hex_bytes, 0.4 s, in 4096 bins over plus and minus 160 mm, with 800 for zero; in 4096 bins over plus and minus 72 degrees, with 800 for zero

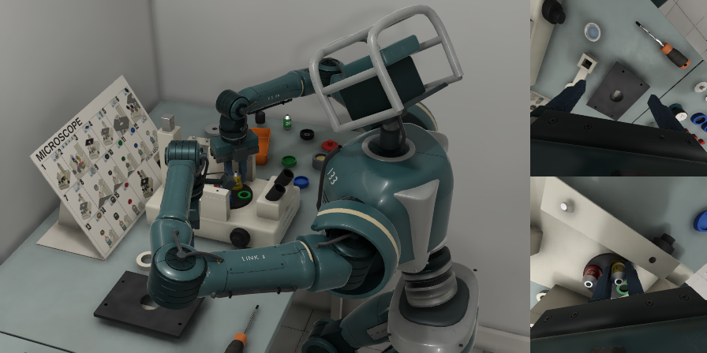R -87 1060 1539, 0 100 0, 91 0 42, 23. L -166 980 1199, -1 100 0, 6 0 -100, 110. Base. Camera 1161, -1 56 83, 100 1 0

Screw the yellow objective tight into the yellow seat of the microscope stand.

7FA8018018067FED4BFFC800800800800800800000800800800
